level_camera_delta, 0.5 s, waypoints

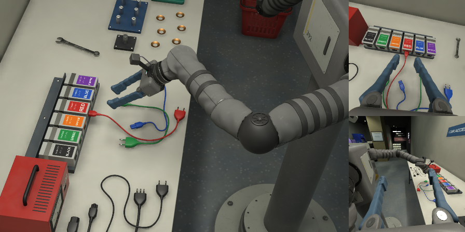R 283 986 1532, -19 7 -98, -97 -15 18, 124. L -93 1237 1194, -74 66 9, 11 0 99, 45. Camera 1361, 5 74 67, 100 -6 0

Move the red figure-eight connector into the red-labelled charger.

R500500500 L516482499500500499500
